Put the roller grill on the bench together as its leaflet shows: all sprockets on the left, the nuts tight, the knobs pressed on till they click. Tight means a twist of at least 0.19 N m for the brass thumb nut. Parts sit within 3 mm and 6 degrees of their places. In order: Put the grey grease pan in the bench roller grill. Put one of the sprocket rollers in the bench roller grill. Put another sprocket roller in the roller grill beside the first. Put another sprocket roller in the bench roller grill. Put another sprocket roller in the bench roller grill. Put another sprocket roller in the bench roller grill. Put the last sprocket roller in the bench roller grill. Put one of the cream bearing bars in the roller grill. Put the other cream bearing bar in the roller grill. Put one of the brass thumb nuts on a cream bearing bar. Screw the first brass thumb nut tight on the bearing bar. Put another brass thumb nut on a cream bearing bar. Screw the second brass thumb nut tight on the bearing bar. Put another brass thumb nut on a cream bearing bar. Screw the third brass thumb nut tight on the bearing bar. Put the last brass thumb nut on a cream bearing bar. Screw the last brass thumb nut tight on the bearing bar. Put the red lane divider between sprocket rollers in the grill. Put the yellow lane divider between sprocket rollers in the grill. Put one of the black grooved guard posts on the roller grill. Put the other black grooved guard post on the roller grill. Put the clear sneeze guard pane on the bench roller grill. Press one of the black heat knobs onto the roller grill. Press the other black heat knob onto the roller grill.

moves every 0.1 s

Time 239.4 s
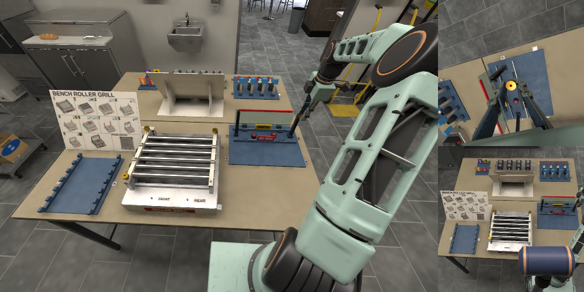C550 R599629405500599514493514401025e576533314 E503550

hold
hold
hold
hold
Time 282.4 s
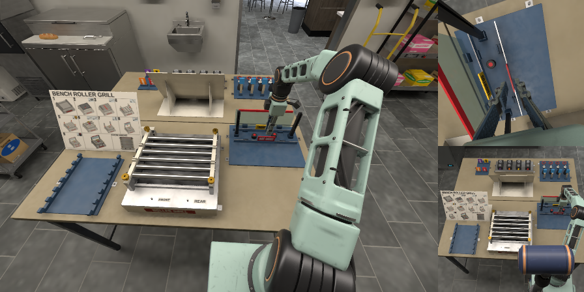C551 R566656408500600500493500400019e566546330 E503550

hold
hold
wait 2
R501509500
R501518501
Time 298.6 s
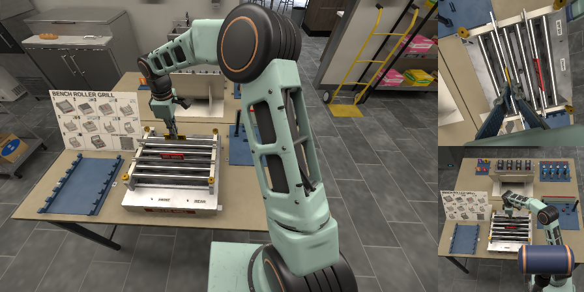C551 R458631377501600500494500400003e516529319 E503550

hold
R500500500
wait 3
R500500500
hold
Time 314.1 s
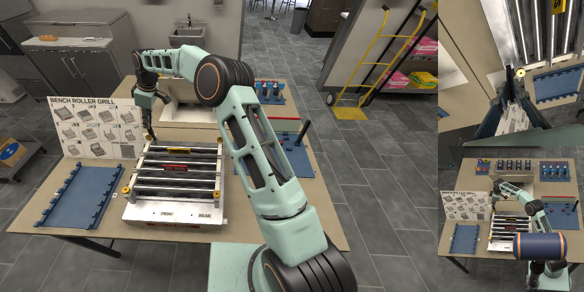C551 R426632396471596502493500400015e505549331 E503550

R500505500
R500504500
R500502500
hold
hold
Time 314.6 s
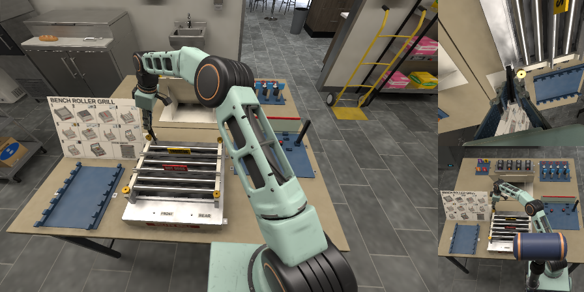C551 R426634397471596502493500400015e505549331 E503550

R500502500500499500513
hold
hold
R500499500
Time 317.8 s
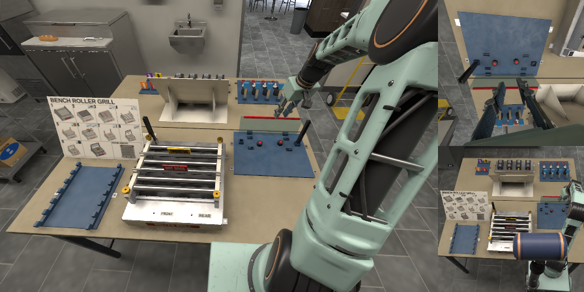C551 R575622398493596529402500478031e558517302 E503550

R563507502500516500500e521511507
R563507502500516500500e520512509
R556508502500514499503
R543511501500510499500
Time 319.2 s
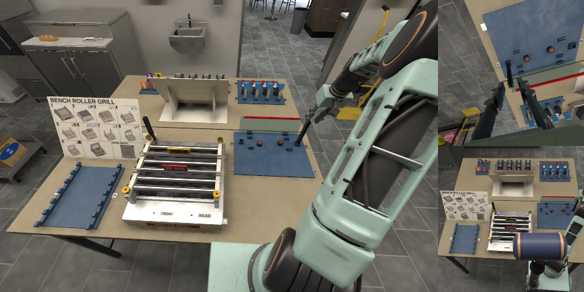C551 R608631399502595530400500507034e570525308 E503550

R502511503
R503522507
R503529510
R502529510
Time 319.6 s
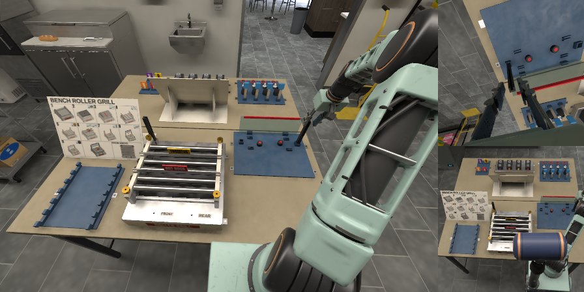C551 R609639401502596529400500507034e572529312 E503550

R501528508
R501524507
R500515505
hold
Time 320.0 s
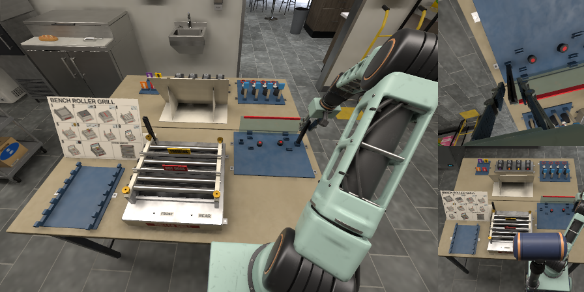C551 R610649404502596529400500507034e574535317 E503550

hold
R500500499500500500473
hold
hold
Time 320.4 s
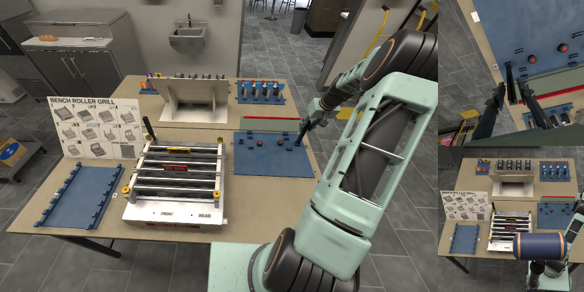C551 R610649404502596529400500507027e574535317 E503550

hold
hold
hold
hold
hold
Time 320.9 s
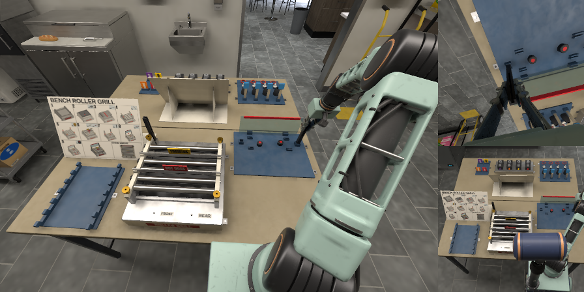C551 R610649404502596529400500507015e574535317 E503550

R501484500
R498467500500501500500
R484458498500507500500
R467462496499514500500
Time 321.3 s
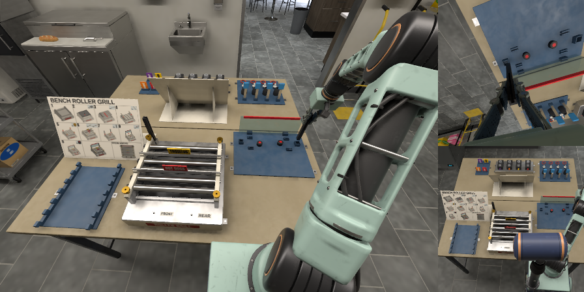C551 R605636404504595530401500514015e570529314 E503550

R452473494499520500500
R442484492499524500500
R437490491499526499500
R438491491499527499500
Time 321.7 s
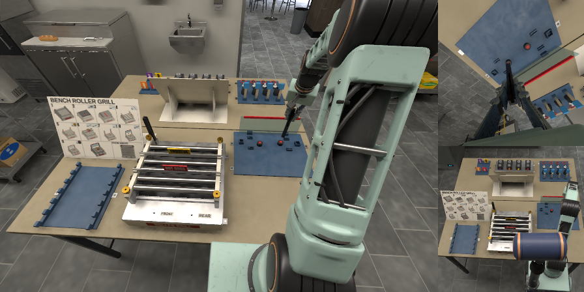C551 R581628401515595526412500548015e549519310 E503550

R438491492499527500500
R438491492499527500500
R438490491499527500500
R438490491500527500500
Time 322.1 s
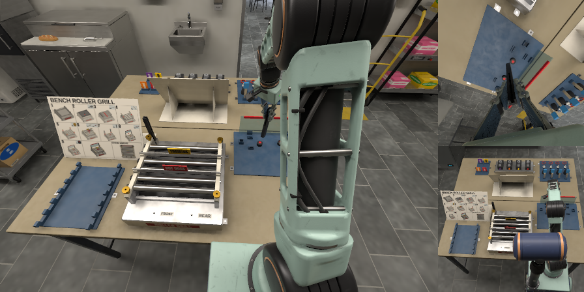C551 R553624397524596518438500579015e529517307 E503550

R439491492500527500500
R440491492500526500500
R438491492500526500500
R438491491500527500500
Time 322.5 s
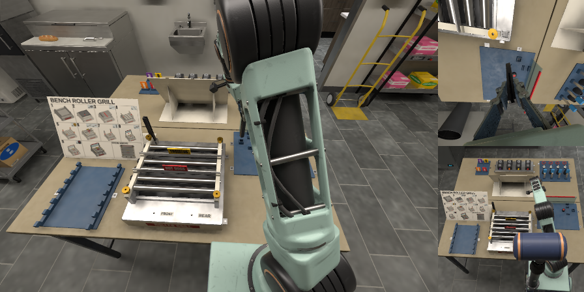C551 R526620394529595508473500596015e514520307 E503550

R438491492500527500500
R442493493500525501500
R457502494500519501500
R477513496499511500500
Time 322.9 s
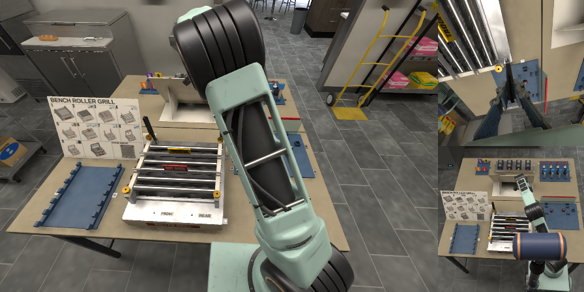C551 R505619392530595499505500600015e502526310 E503550

R492515499
R498512500500501501500
R500507500
R501504500
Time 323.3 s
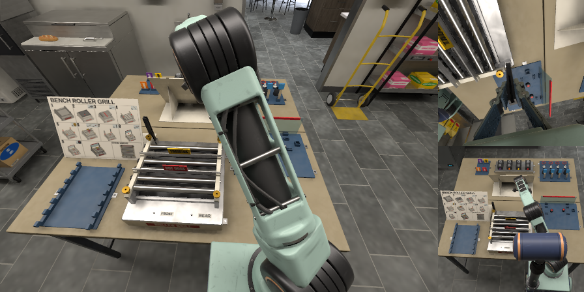C551 R504623392529596498507500600015e500529312 E503550

R501503500
hold
R500500500
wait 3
R501501499
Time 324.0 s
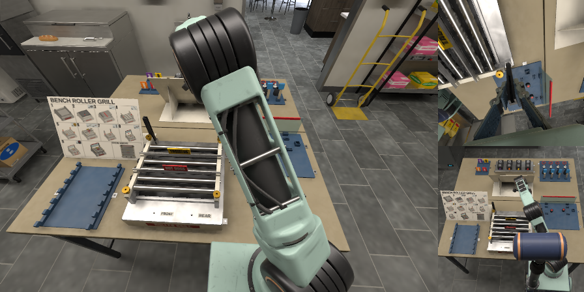C551 R504624392529596498507500600015e500529312 E503550

R503501499501499499500
R502503499
R501504500
R500505500
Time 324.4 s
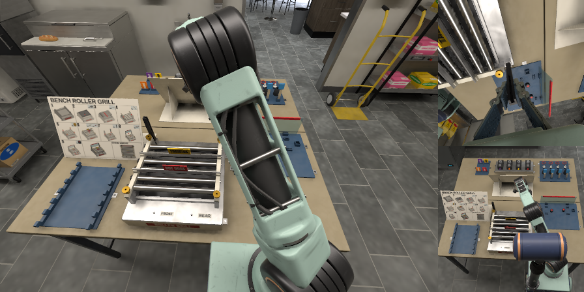C551 R504625391530595499506499600015e500529311 E503550

R500505500
R500506499
R500506500
R500506500
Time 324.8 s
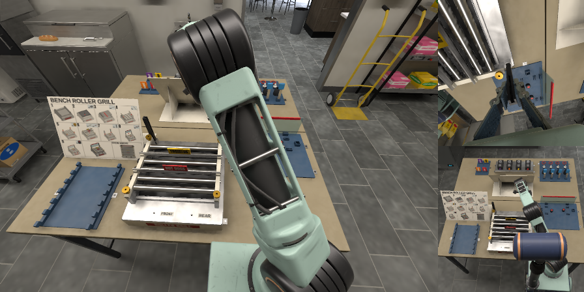C551 R505628391530595499506499600015e499529312 E503550

R500505500
R500505500
R500505500
R500505500
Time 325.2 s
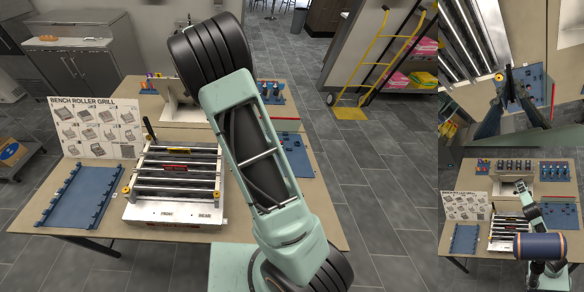C551 R505630391530595499506499600015e499530312 E503550

R500505500
R500505500
R500505500
R500506500
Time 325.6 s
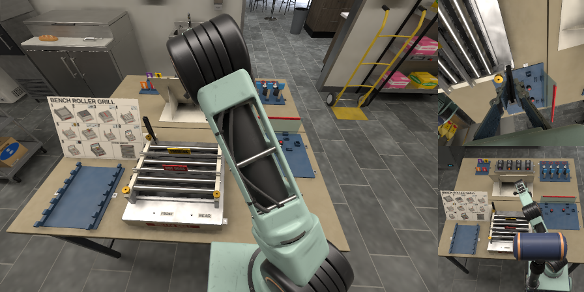C551 R505632391530595499506499600015e499531313 E503550

R500505500
R500503500
hold
hold
R500500500
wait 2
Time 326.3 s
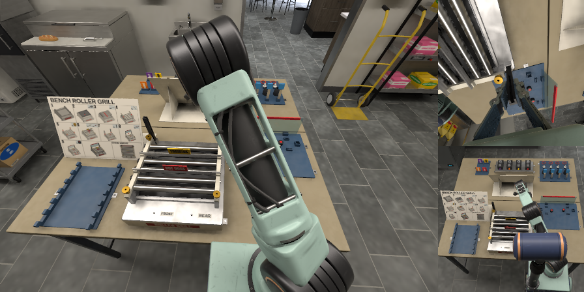C551 R505633391530595499506499600015e499531313 E503550

hold
R500500500500500500513
hold
hold
hold
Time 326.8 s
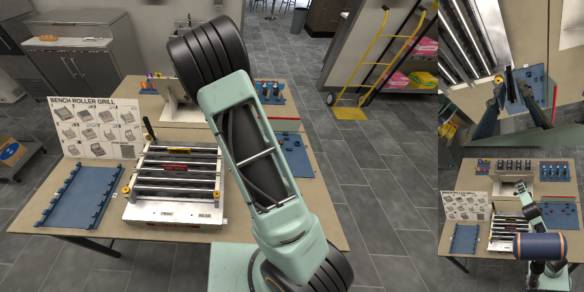C551 R505633391530595499506499600028e499531313 E503550

R500495500
R500481500
R500464500
R500448500
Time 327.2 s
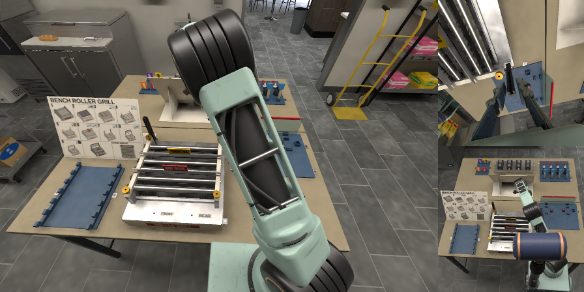C551 R505625391530595499506499600028e500529311 E503550

R505444503
R516452509500501502500
R530472516500501504500
R543497522499500505500
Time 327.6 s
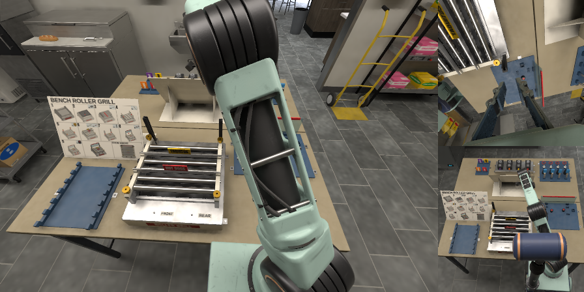C551 R511606395527596499507499600028e506524310 E503550

R550516526500500506500
R552524528500500507500
R553523528500500507500
R554523528501500507500
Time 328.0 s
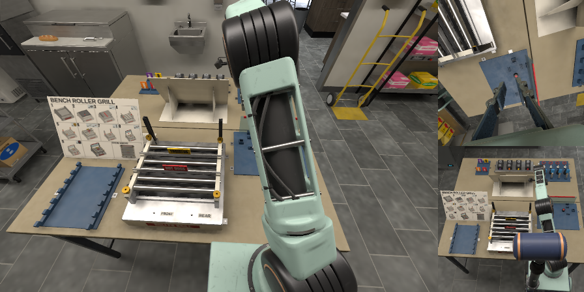C551 R530613404519598498507500600028e518529320 E503550

R553524528501500507497
R552523527501500507500
R552523528501501507500
R553523528501501506500
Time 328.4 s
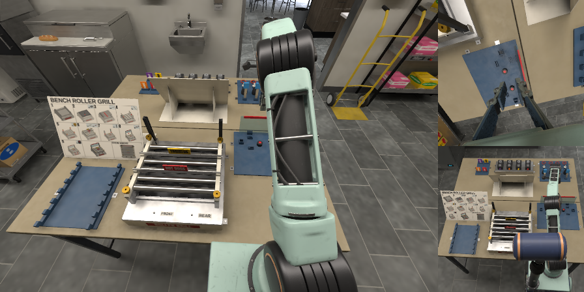C551 R557624417507600498507501600025e534542333 E503550

R548522525502500506500
R537520519502500505500
R526518513501500503500
R511515507
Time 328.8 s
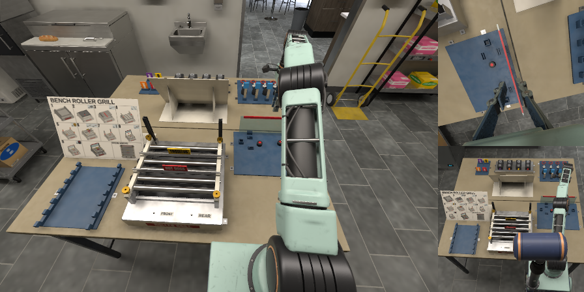C551 R573633425500600499507501600025e548559341 E503550

R502510502
R499505500
R500503500
R500502501
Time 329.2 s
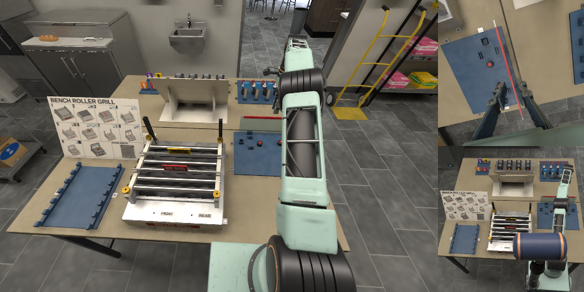C551 R574636426500600500507500600025e549560342 E503550

R500501500
hold
R500500500
hold
hold
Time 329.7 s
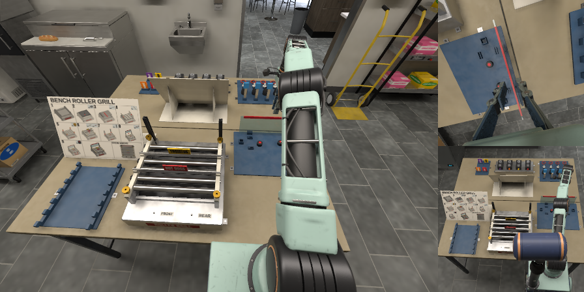C551 R574636426500600500507500600025e549560342 E503550

R500511499
R500522499
R499528500
R499528500
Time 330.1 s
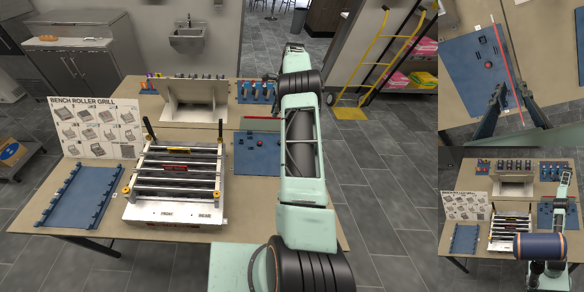C551 R574644426500600500507500600025e548562342 E503550

R500527499
R500524500
R500516500
hold
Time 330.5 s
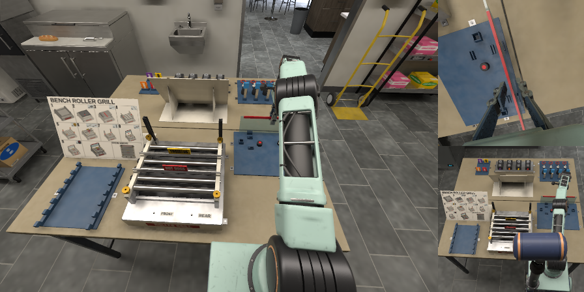C551 R574654425500600499507501600025e548565344 E503550

hold
R500499500501499500475
hold
R500500500500500500500
